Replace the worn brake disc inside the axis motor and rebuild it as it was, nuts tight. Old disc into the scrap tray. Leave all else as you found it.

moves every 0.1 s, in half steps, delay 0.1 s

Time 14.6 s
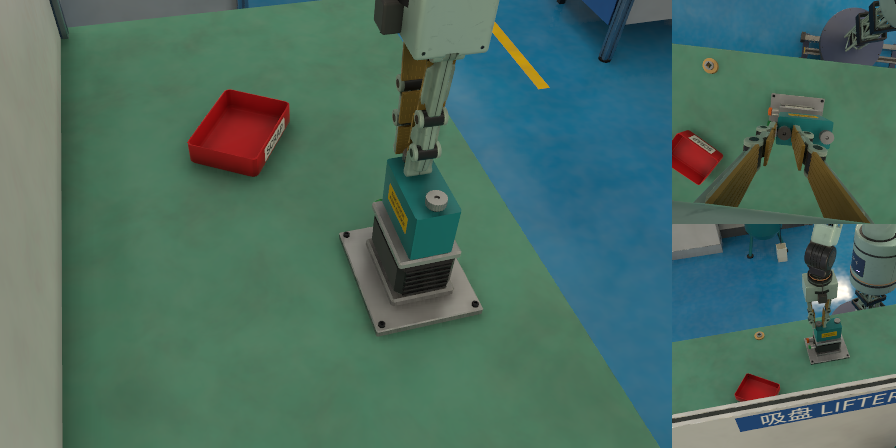C547 R528633410500600500516500401032e594456379

R500500500500580500500
R500500500500580500500
R500500500500578500500
R500500500500578500500
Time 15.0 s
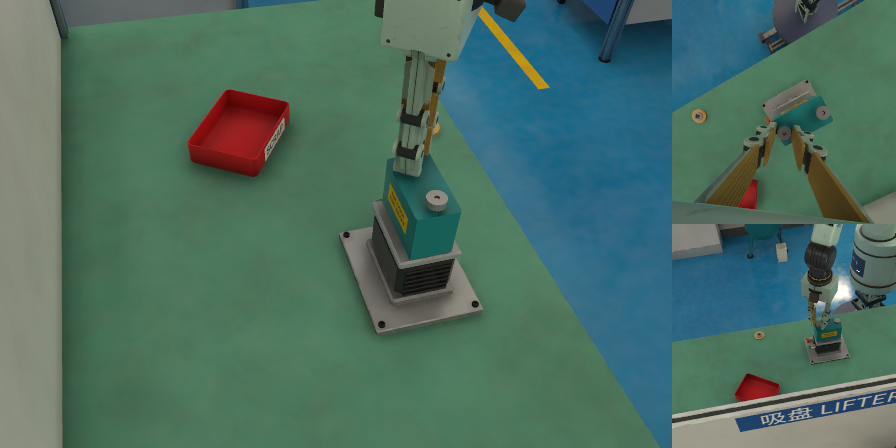C547 R528633410500600500457500410032e594456379

R500500500500580500500
R500500500500580500500
R500500500500578500500
R500500500500578500500
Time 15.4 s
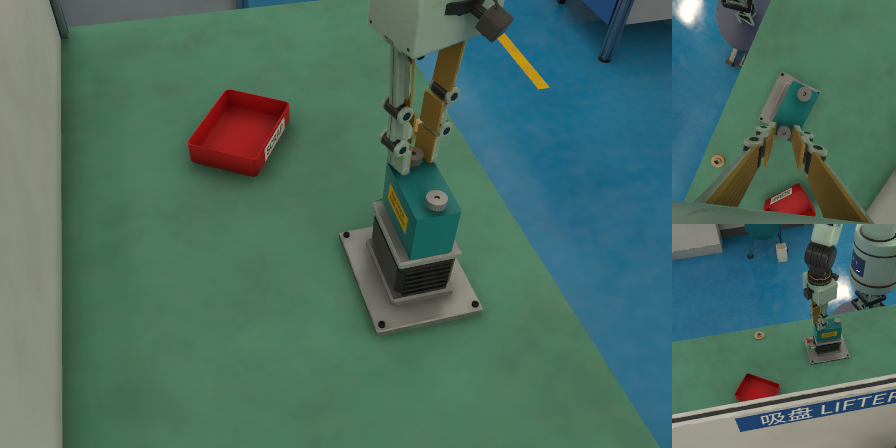C547 R528633410500600500413500450032e594456379

R500500500500580500500
R500500500500580500500
R500500500500578500500
R499500498500578500500
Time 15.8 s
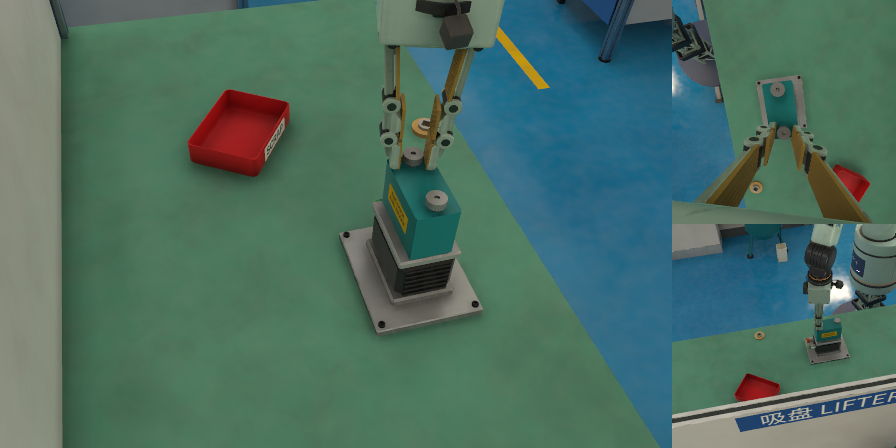C547 R528633410500600500400500508032e594456379

R499500498500580500500
R500500500500580500500
R501500502500580500500
R500500500500578500500
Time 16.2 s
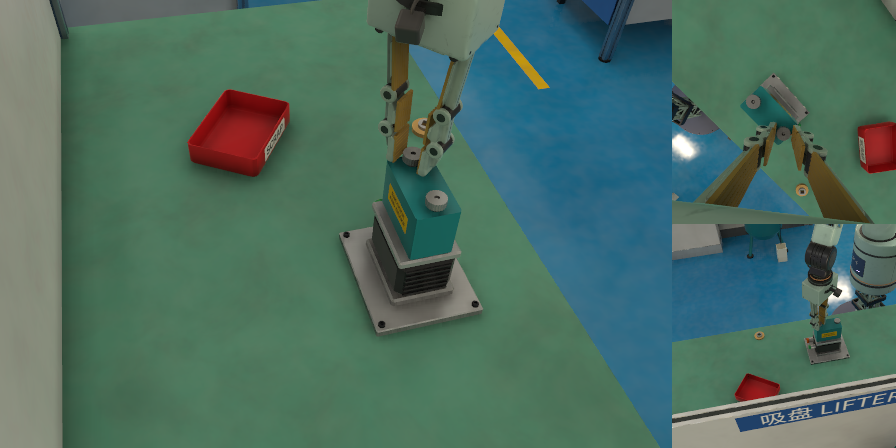C547 R528633409500600500423500564032e594456379

R500500500500576500500
R500500500500552500500
R500500500500520500500
hold
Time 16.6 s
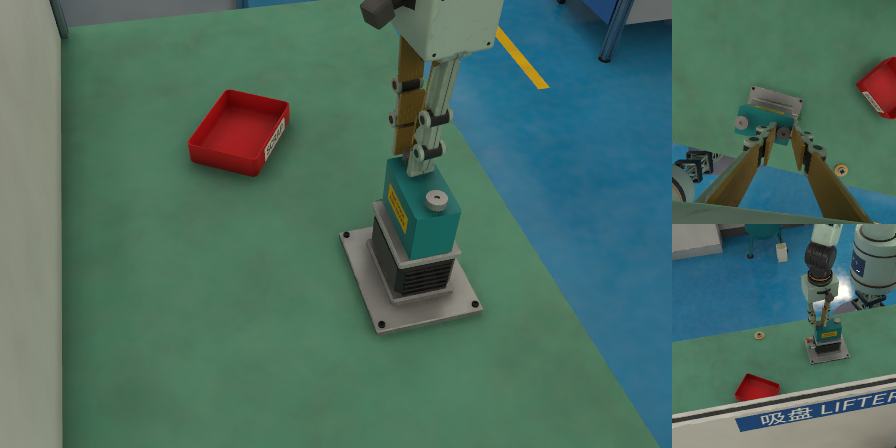C547 R528633410500600500465500594032e594456379

hold
R500500500500500500488
hold
hold
hold
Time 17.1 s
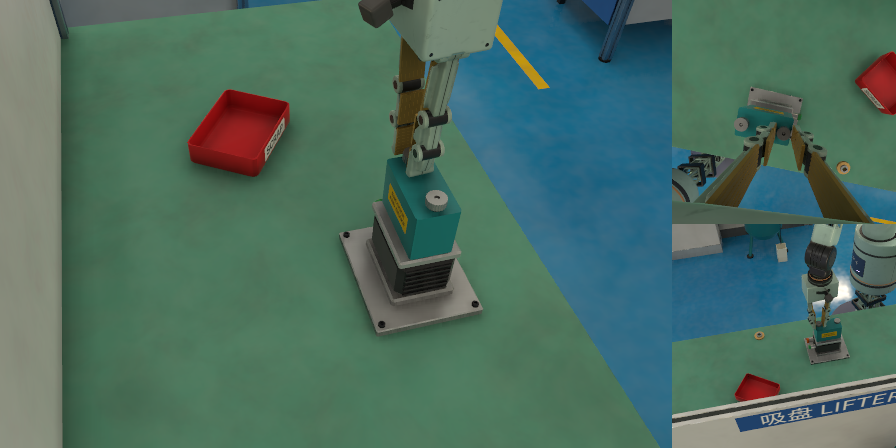C547 R528633410500600500466500594030e594456379

hold
hold
R498500501500488500493
R500500500500456500504
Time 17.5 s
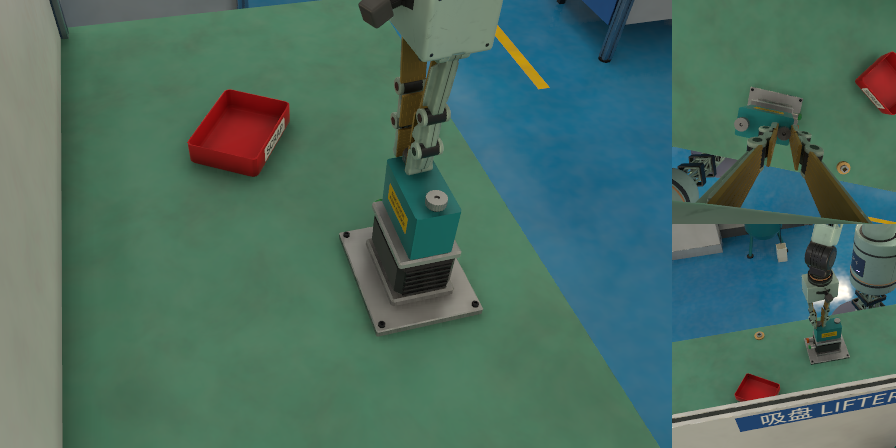C547 R528633409500600500465500594024e594456379

R500500500500430500500
R500500500500420500500
R498500501500420500500
R498500501500422500500
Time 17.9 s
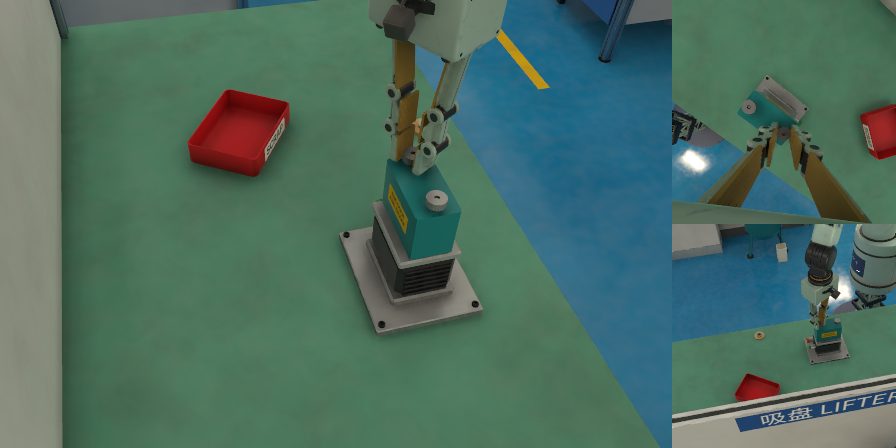C547 R528633409500600500423500564024e594456379

R498500501500422500500
R498500501500420500500
R498500501500420500500
R498500501500422500500
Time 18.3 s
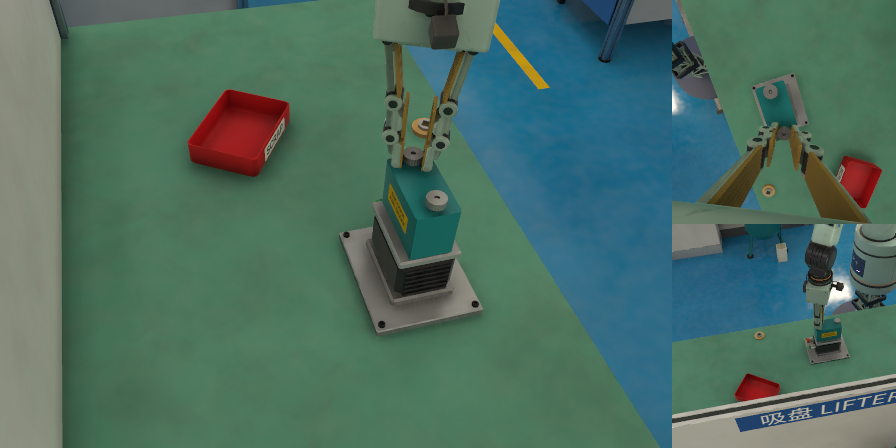C547 R528633409500600500400500510024e594456379

R498500501500422500500
R498500501500420500500
R498500501500420500500
R498500501500420500500
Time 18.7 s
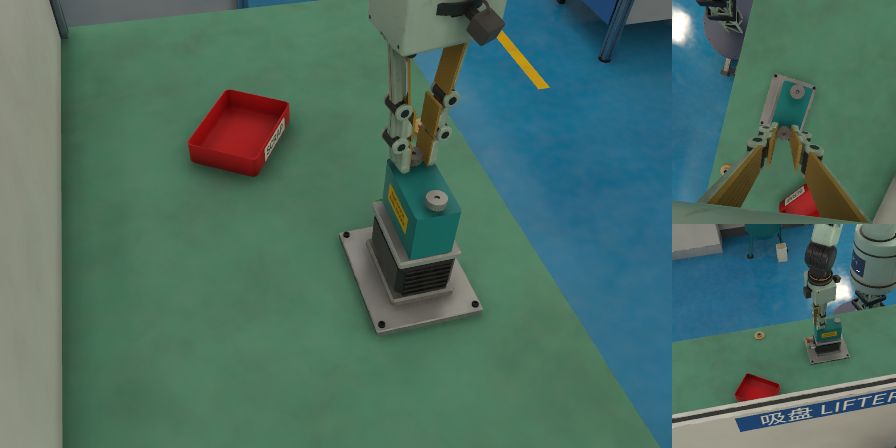C547 R528633409500600500412500452024e594456379

R498500501500420500500
R498500501500422500500
R498500501500422500500
R498500501500420500500
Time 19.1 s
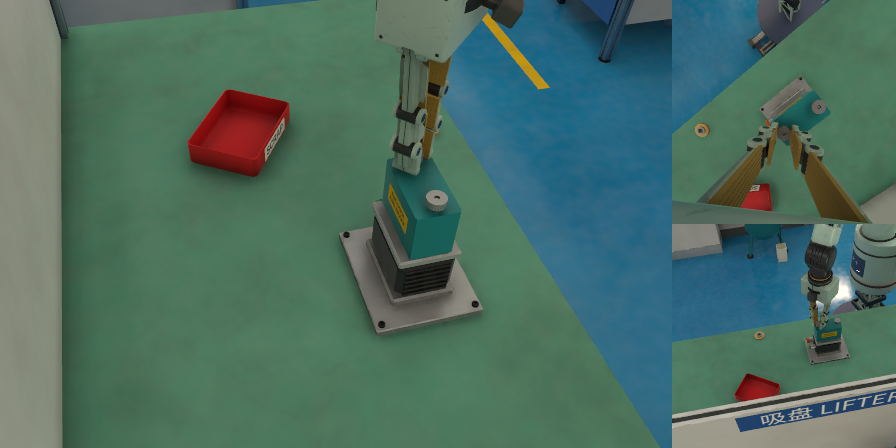C547 R528633409500600500455500411024e594456379

R498500501500420500500
R498500501500420500500
R498500501500420500500
R498500501500420500500
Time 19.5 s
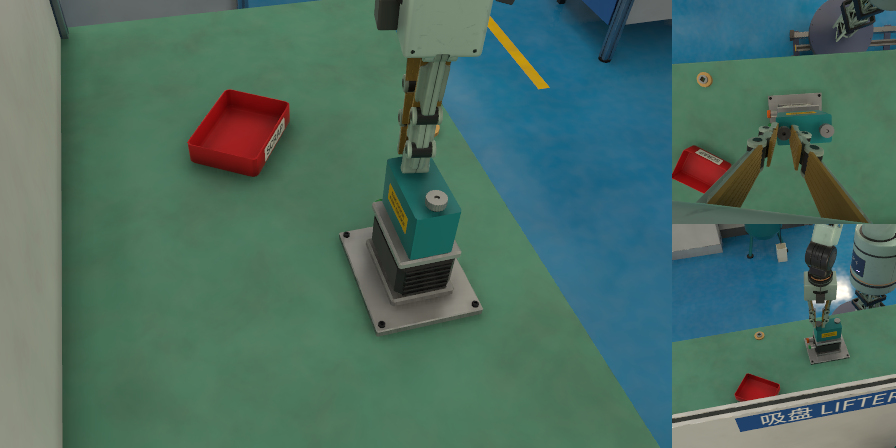C547 R528633409500600500514500401024e594456379

R498500501500420500500
R498500501500422500500
R498500501500422500500
R498500501500420500500
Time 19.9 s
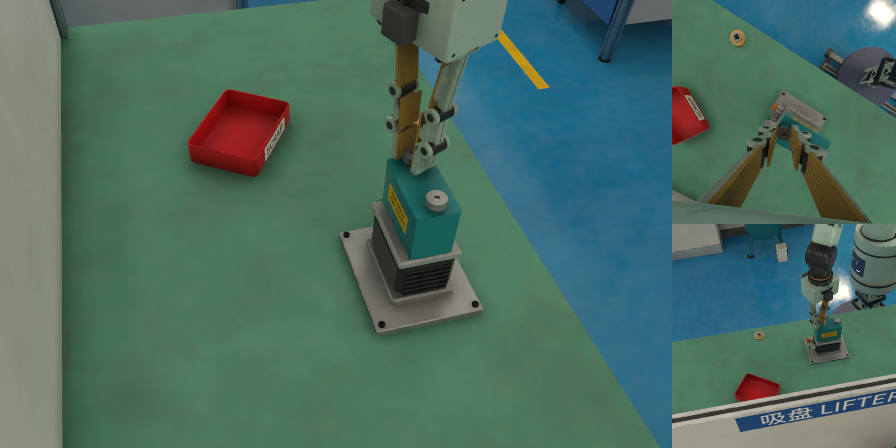C547 R528633409500600500568500426024e594456379

R498500501500420500500
R498500501500420500500
R498500501500420500500
R498500501499420498500
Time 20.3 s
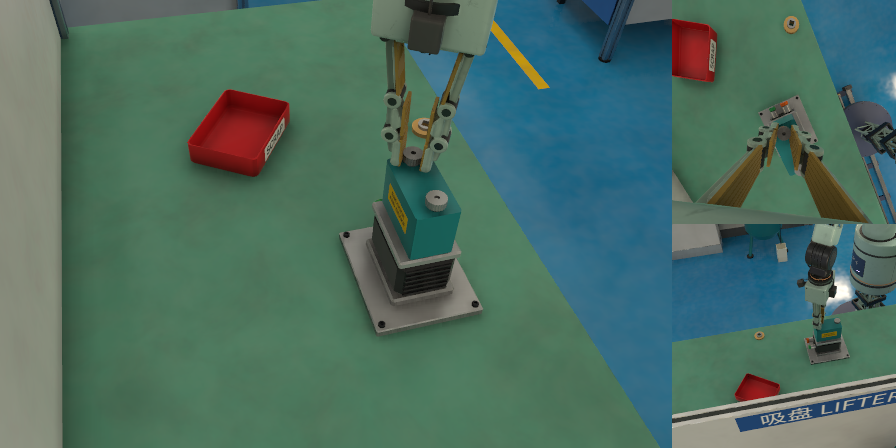C547 R528633409500600500598500478024e594456379

R498500501499422498500
R500500500500422500500
R500500500501420502500
R500500500500420500500
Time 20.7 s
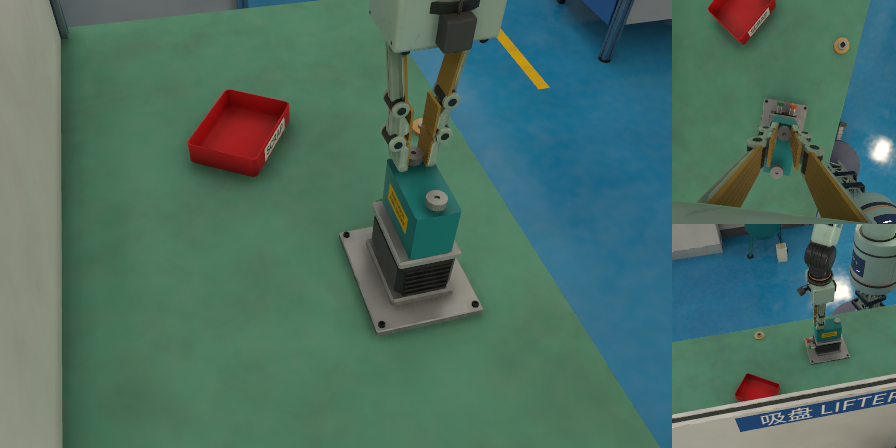C547 R528633409500600500593500537024e594456379

R500500500500422500500
R500500500500432500510
R500500500500460500508
hold
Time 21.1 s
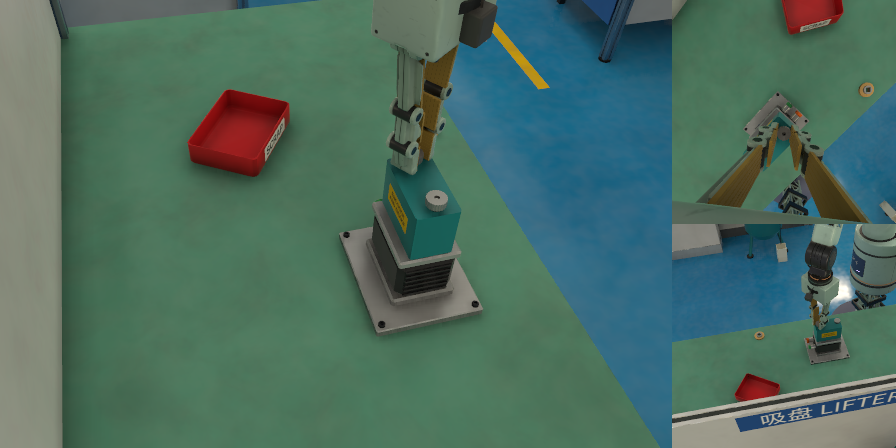C547 R528633409500600500561500579024e594456379

hold
hold
hold
R500500500500510500500
R500500500500540500500
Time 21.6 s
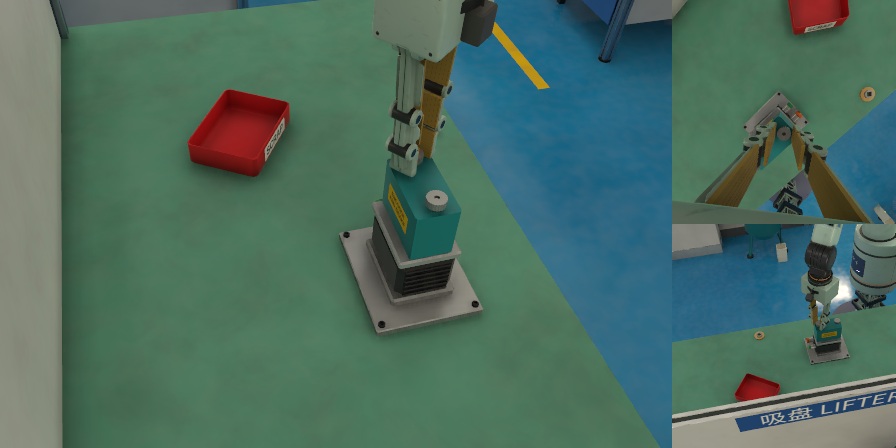C547 R528633409500600500559500580032e594456379

R500500500500568500500
R500500500500578500500
R500500500500580500500
R500500500500580500500
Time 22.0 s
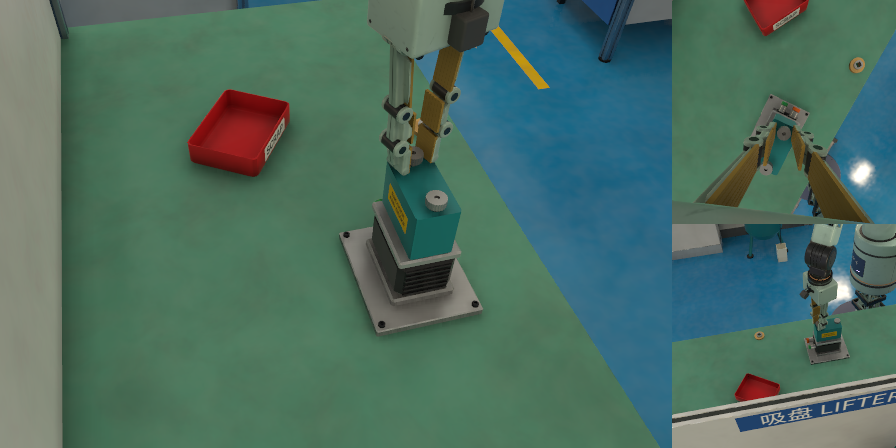C547 R528633409500600500587500549032e594456379

R500500500500580500500
R500500500500578500500
R500500500500578500500
R500500500502580499500
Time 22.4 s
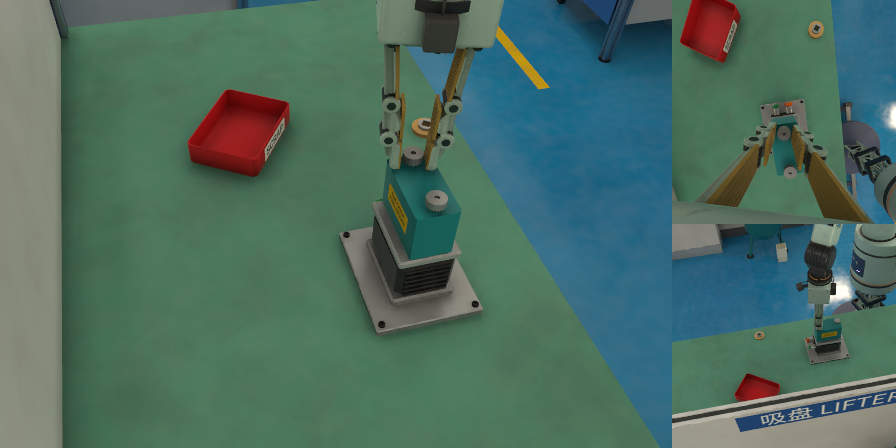C547 R528633409500600500600500490032e594456379

R500500500502580499500
R499500498500580500500
R500498500500578500500
R500500500500578500500
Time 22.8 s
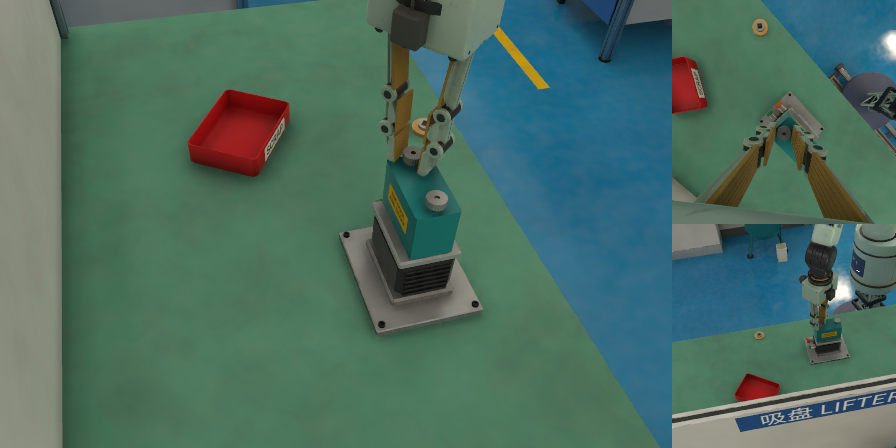C547 R528633409500600500576500435032e594456379

R500500500500580500500
R500500500500580500500
R500500500500578500500
R500500500500578500500
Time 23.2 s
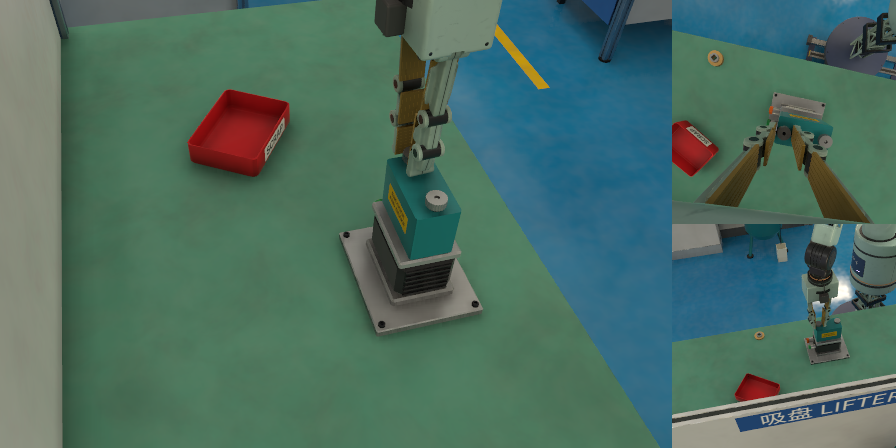C547 R528633409500600500526500403032e594456379

R500500500500580500500
R500500500500580500500
R500500500500580500500
R500500500500578500500
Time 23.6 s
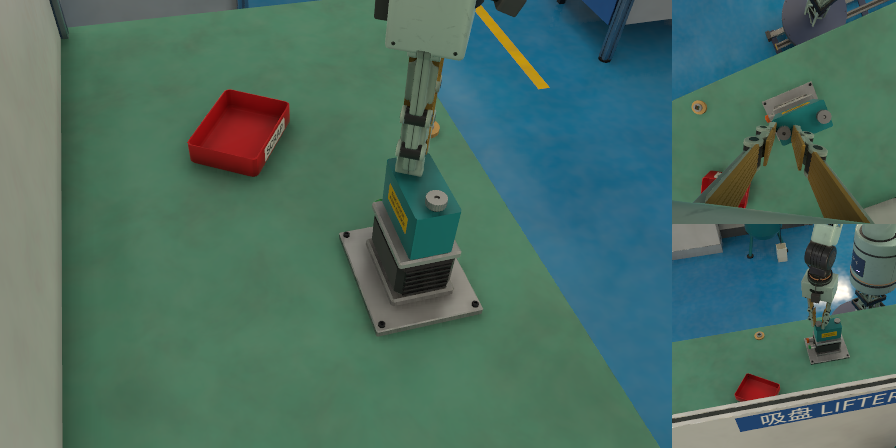C547 R528633409500600500466500406032e594456379

R500500500500578500500
R500500500500578500500
R500500500502580499500
R500500500502580499500
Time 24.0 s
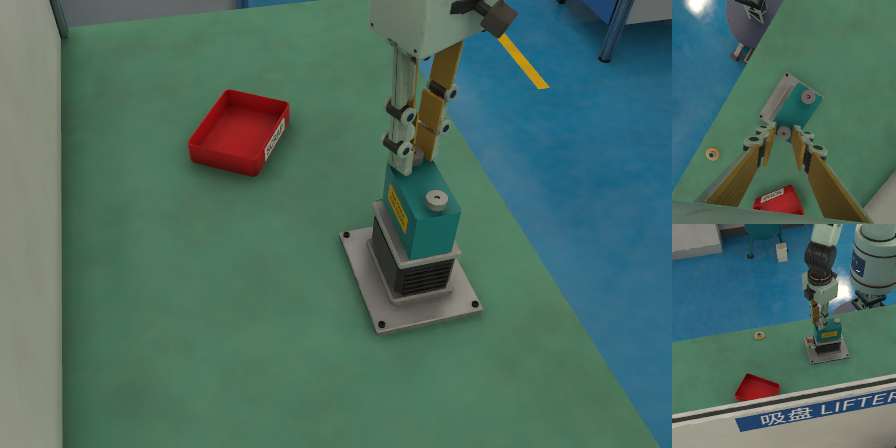C547 R528633409500600500419500441032e595456379

R500500500500580500500
R500500500500578500500
R500500500500578500500
R499500498500578500500
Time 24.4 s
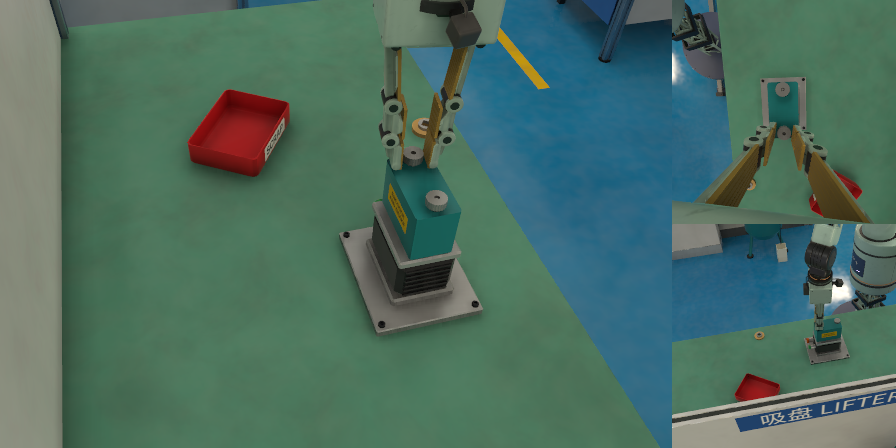C547 R528633410501600500400501498032e594456379

R500500500501580502500
R500500500501580502500
R500500500500580500500
R500500500500578500500
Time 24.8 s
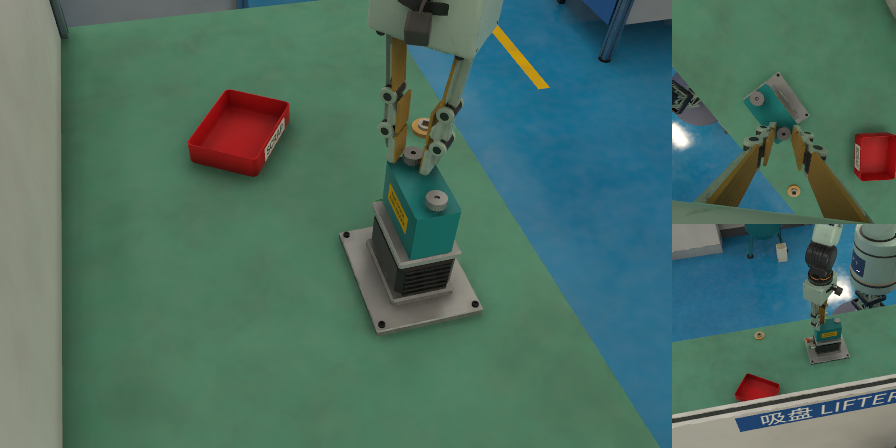C547 R528633409500600500416500555032e594456378

R500500500500578500500
R500500500500572500500
R498500501500544500500
hold
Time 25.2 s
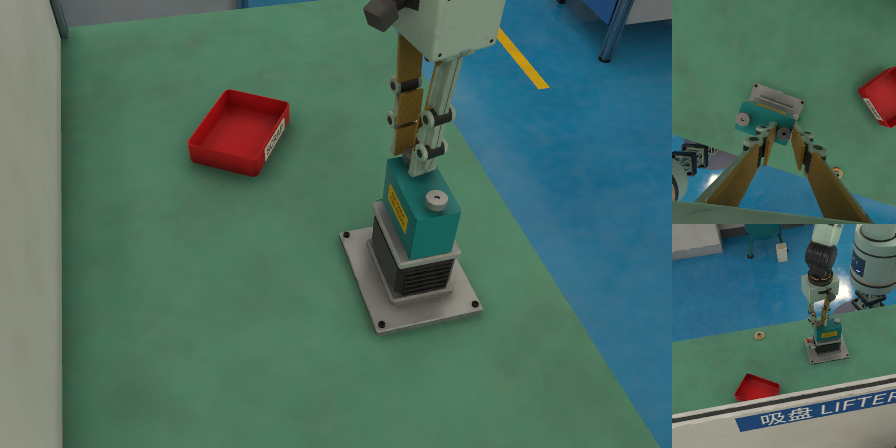C547 R528633409500600500460500592032e594456379

hold
R500500500500498500487
hold
hold
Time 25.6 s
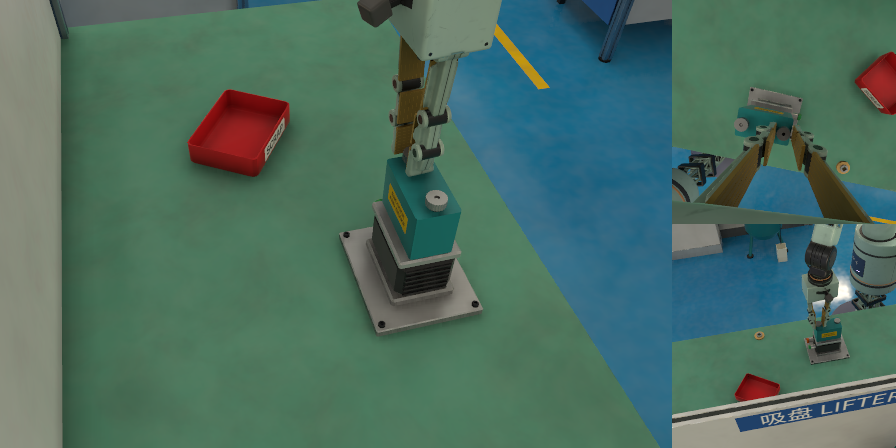C547 R528633410500600500466500594032e594456379

hold
hold
hold
R500500500500500500493
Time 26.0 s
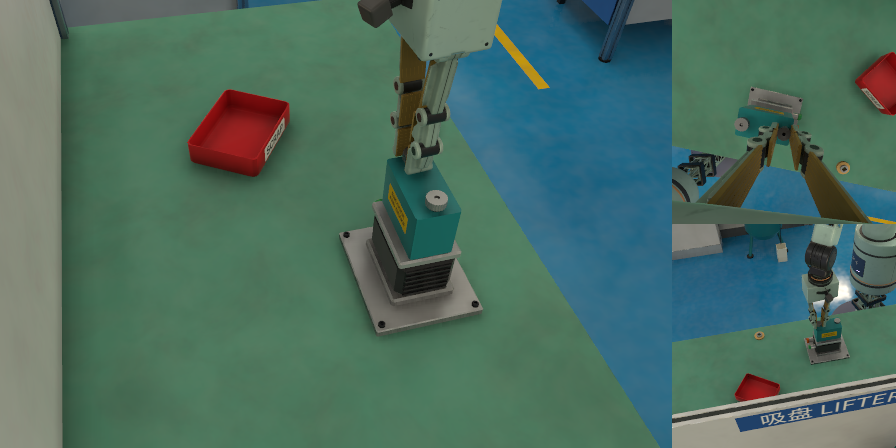C547 R528633409500600500466500594024e594456379

R500500500500480500504
R500500500500446500500
R501500502500426500500
R501500502500422500500
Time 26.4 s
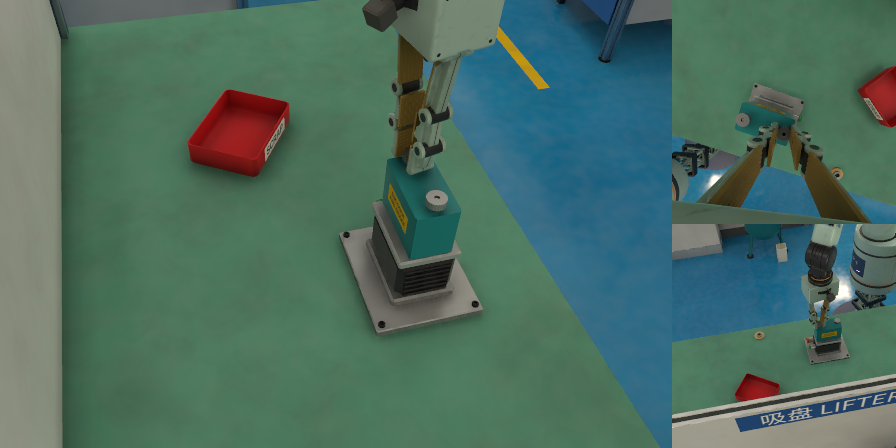C547 R528633409500600500449500586024e594456379

R501500502500422500500
R500500500500420500500
R500500500500420500500
R500500503500420500500
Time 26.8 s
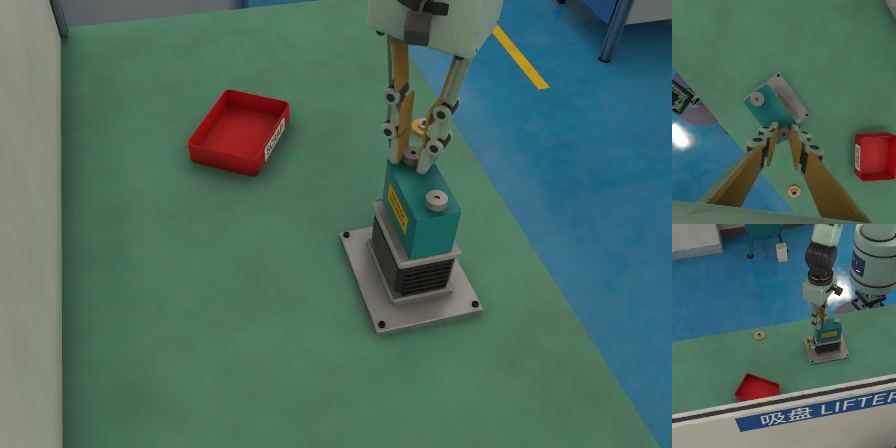C547 R528633409500600500409500542024e594456378

R500500503500420500500
R500500503500422500500
R498500501500422500500
R498500501500420500500
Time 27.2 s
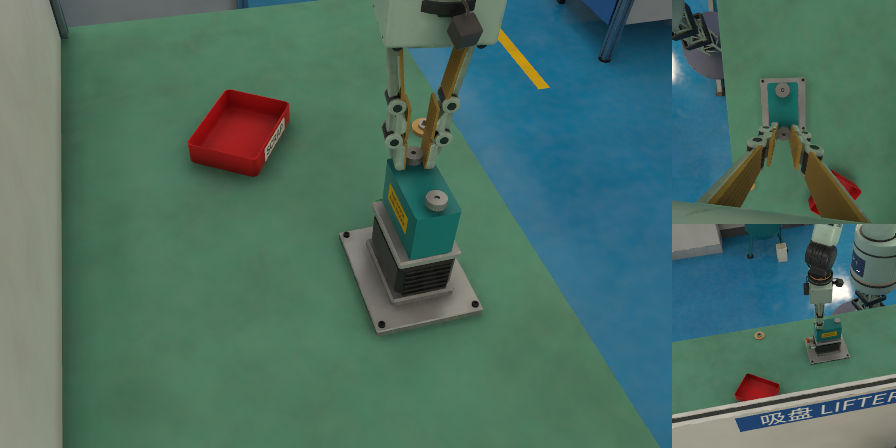C547 R528633409500600500401500483024e595456379

R498500501500420500500
R498500501500422500500
R498500501500422500500
R498500501500420500500
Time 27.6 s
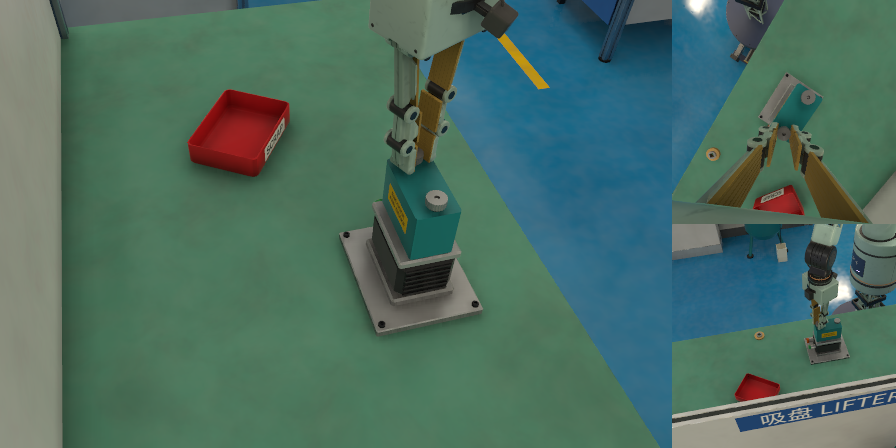C547 R528633409500600500429500430024e594456379

R498500501500420500500
R498500501500422500500
R498500501500420500500
R498500501500420500500
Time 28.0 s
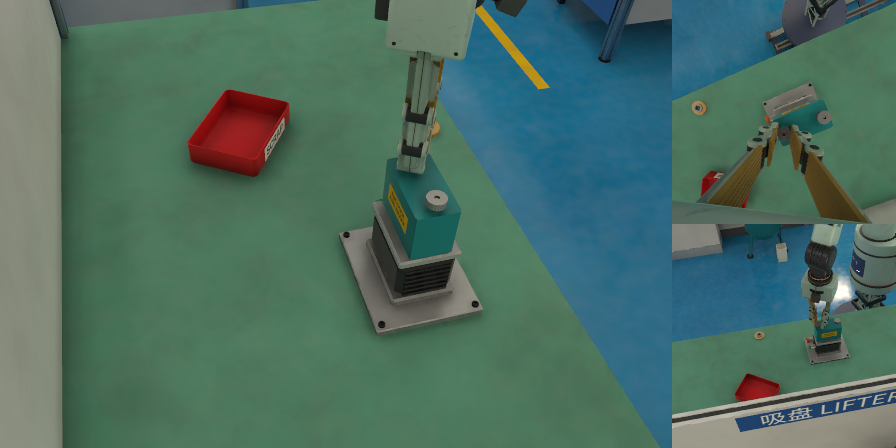C547 R528633409500600500481500402024e594456379

R497500500500422500500
R497500500500420500500
R497500500500420500500
R498500501500420500500
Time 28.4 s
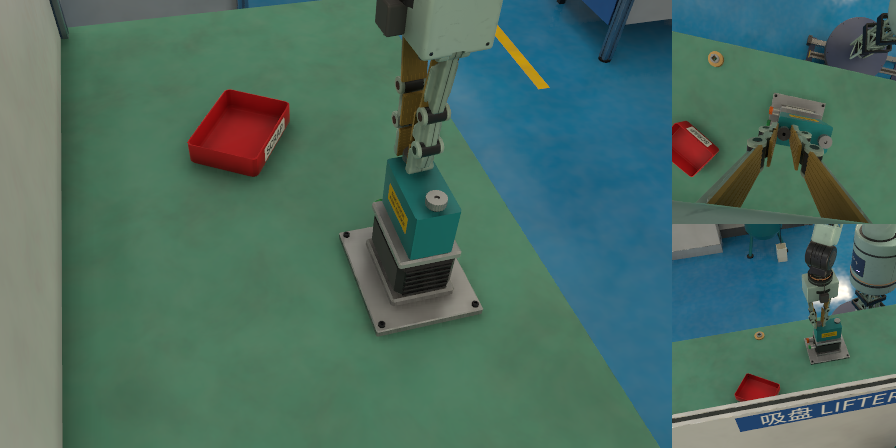C547 R528633410501600500540500408024e594456379

R497500500500422500500
R497500500500422500500
R499500498500420500500
R499500498500420500500
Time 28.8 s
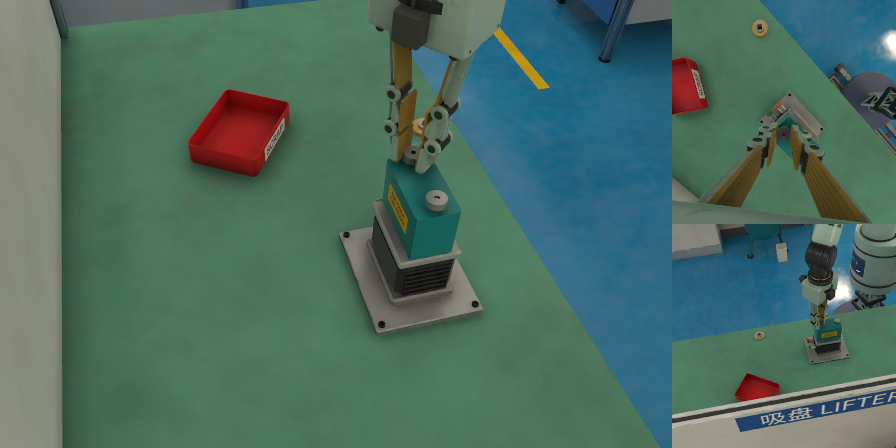C547 R528633410500600500585500447024e594456378

R499500498500420500500
R499500498499420498500
R499500498499422498500
R499500498500420500500
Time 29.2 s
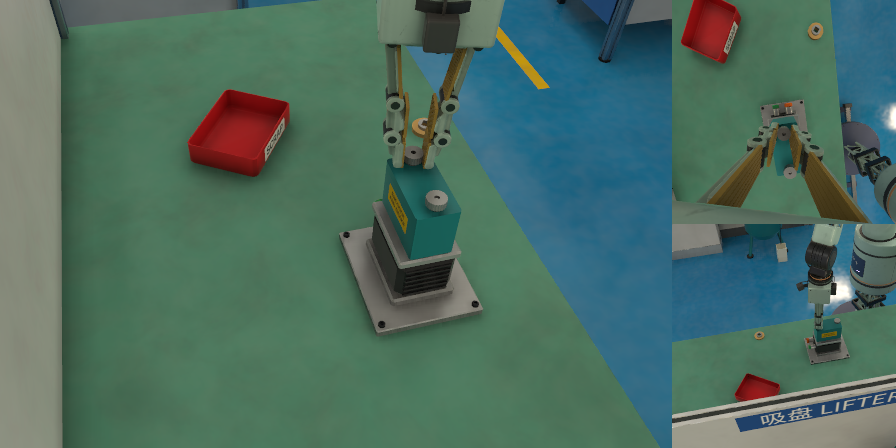C547 R528633410500600500600500505024e594456378

R500500500498420501500
R500500500499420498500
R500500500500422500500
R499500498500440500510
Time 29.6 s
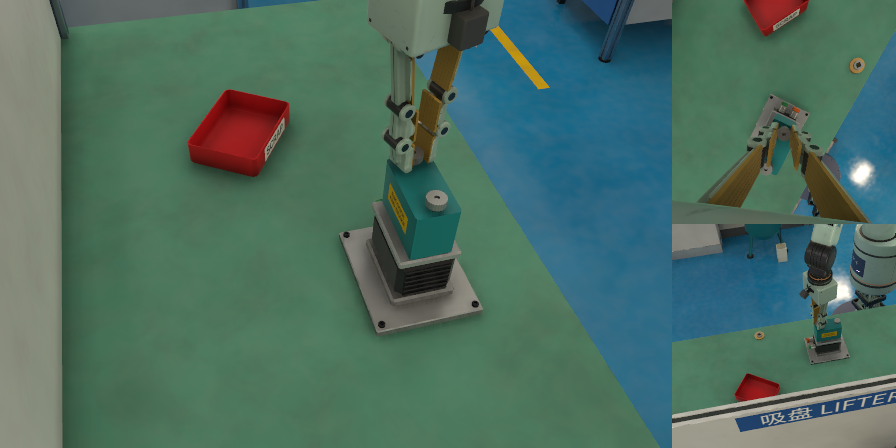C547 R528633410501600500579500561024e594456379

R500500500500470500508
hold
hold
R500500500500520500500
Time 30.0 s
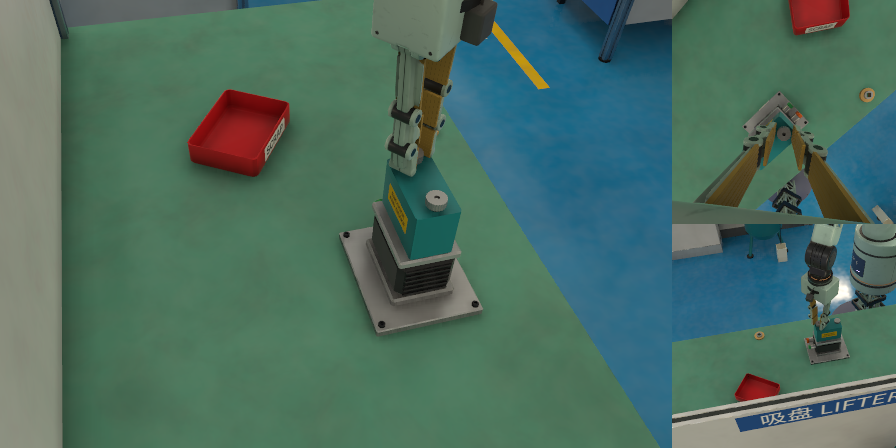C547 R528633410500600500559500581032e594456379

R500500500500550500500
R500500500500572500500
R500500500500580500500
R500500500500580500500
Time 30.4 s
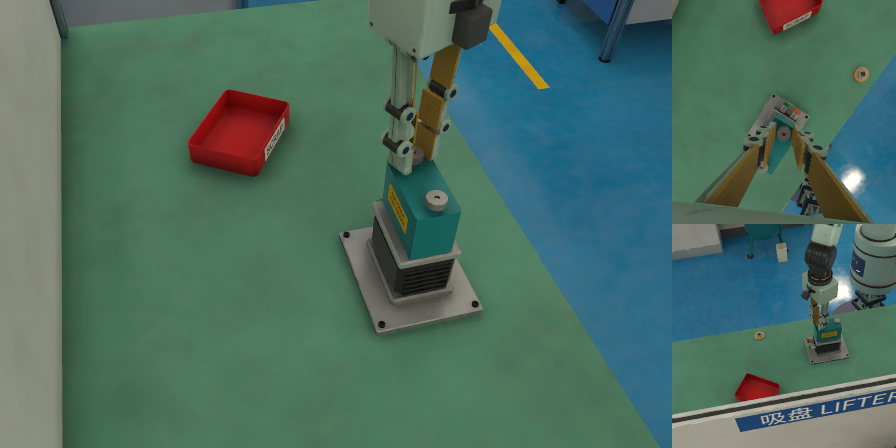C547 R528633410500600500582500558032e594456379

R500500500500580500500
R500500500500580500500
R500500500500580500500
R500500500500578500500
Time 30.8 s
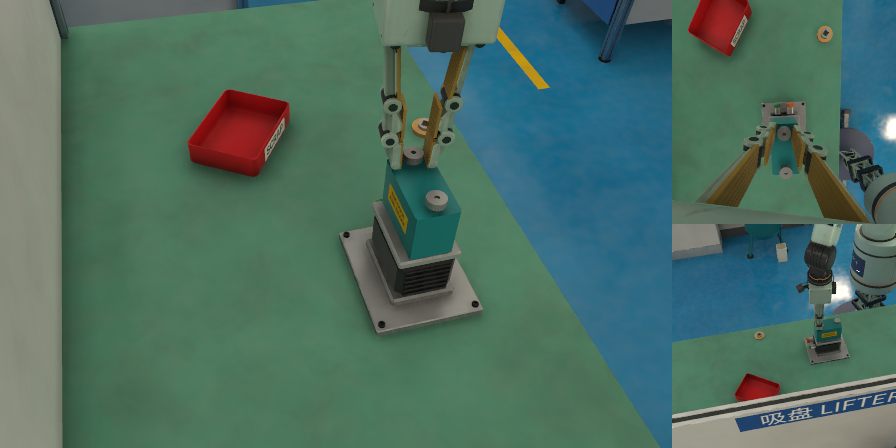C547 R528633410500600500600500501032e594456379

R500500500500578500500
R500500500500580500500
R500500500502580499500
R500500500502580499500
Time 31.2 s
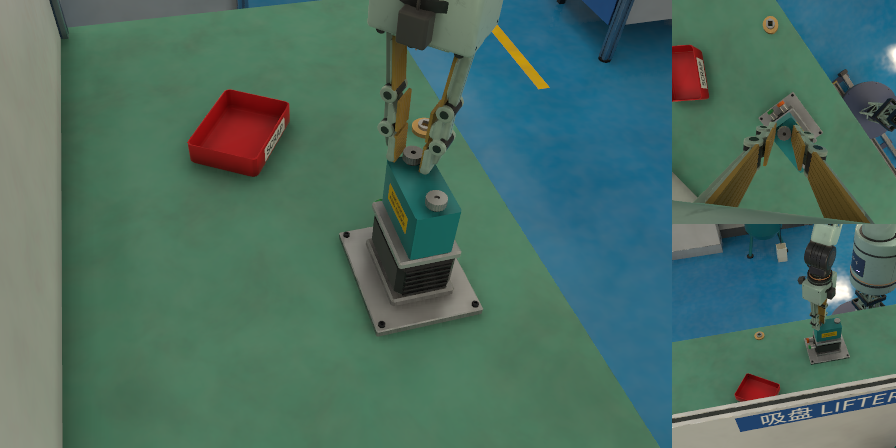C547 R528633410500600500583500444032e595456379

R499500498500580500500
R500500500500578500500
R500500500500578500500
R500500500500580500500
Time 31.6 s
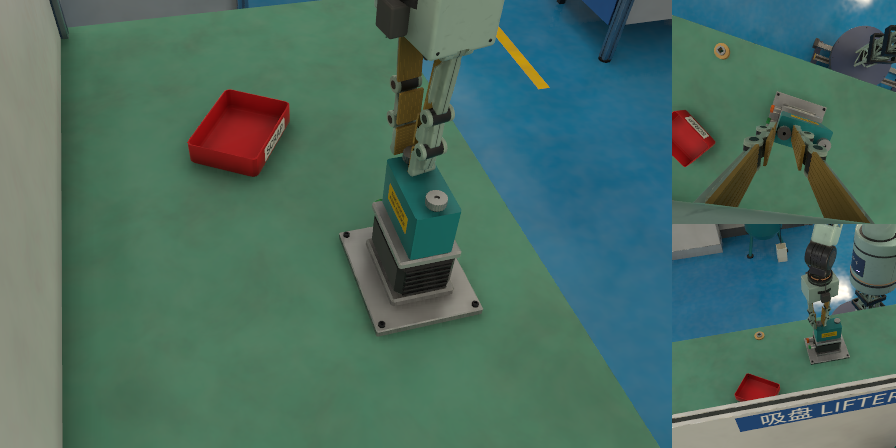C547 R528633410500600500536500407032e594456379

R500500500500580500500
R500500500500578500500
R500500500500578500500
R500500500500580500500
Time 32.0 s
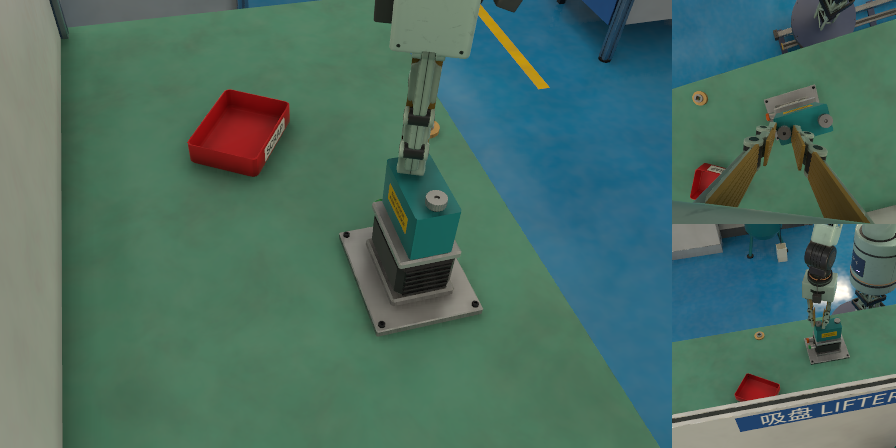C547 R528633410500600500477500403032e594456379

R500500500500580500500
R500500500500580500500
R500500500500578500500
R500500500500578500500
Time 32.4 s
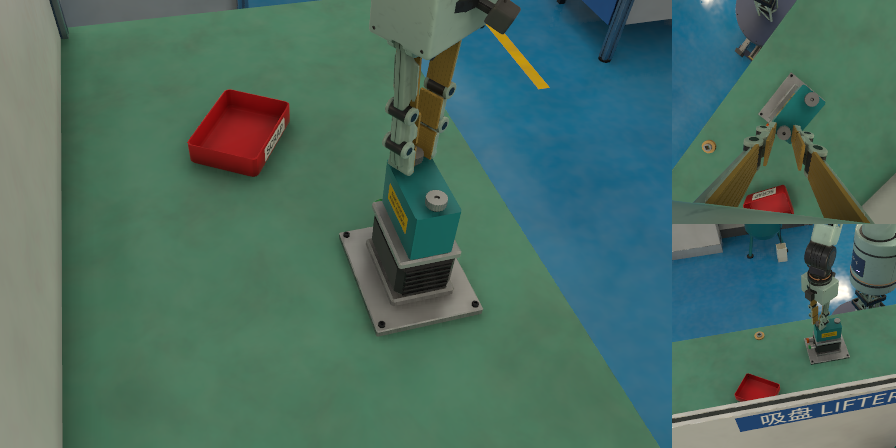C547 R528633410500600500426500433032e595456379

R500500500500580500500
R500500500500580500500
R500500500502578499500
R500500500502578499500
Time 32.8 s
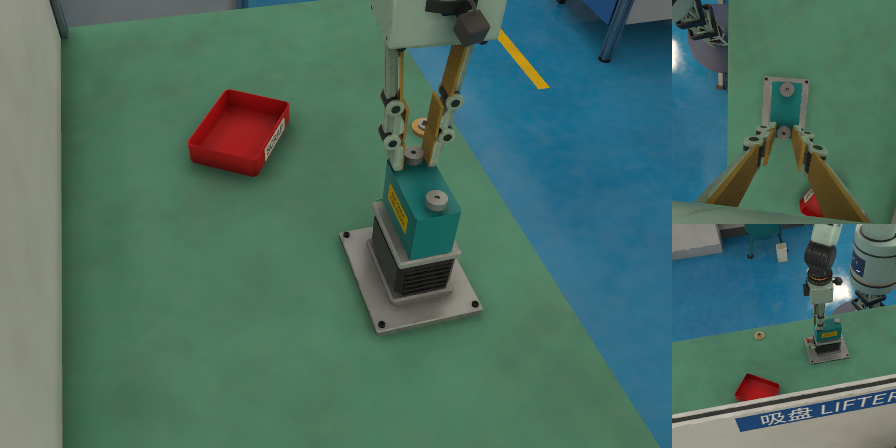C547 R528633410500600500401500487032e595456379

R499500498500580500500
R500500500500580500500
R500500500500580500500
R500500500501578502500
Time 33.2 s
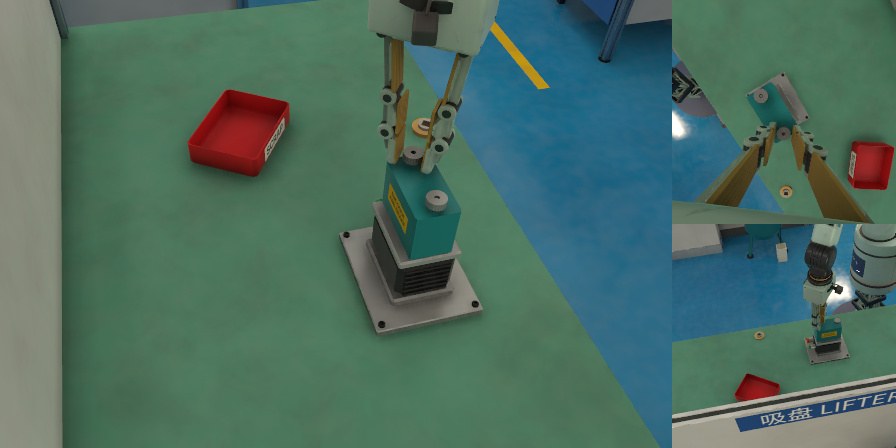C547 R528633410501600500411501546032e594456379

R500500500501578502500
R500500500500580500500
R500500500500564500500
R500500500500532500500
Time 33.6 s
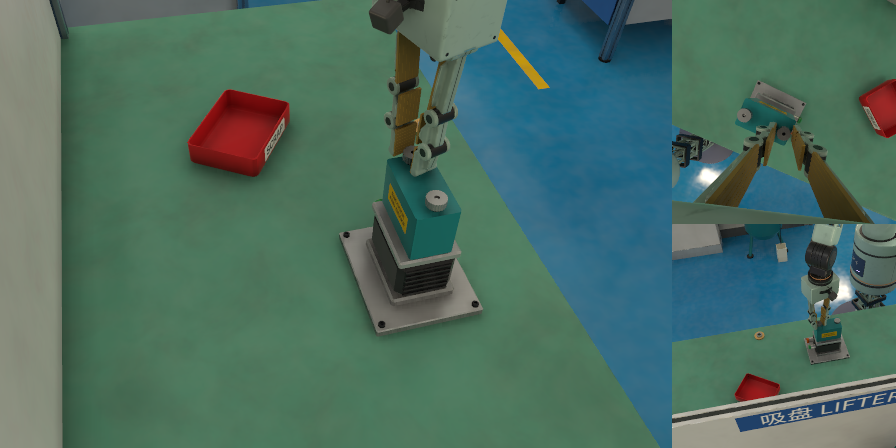C547 R528633409500600500453500588032e594456379

hold
R500500500500500500500
hold
hold
R500500500500500500487
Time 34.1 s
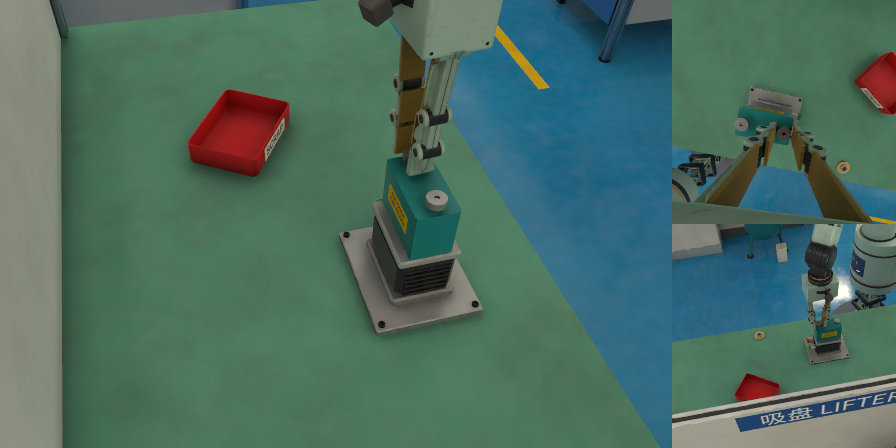C547 R528633409500600500466500594032e595456379

hold
hold
hold
hold
hold
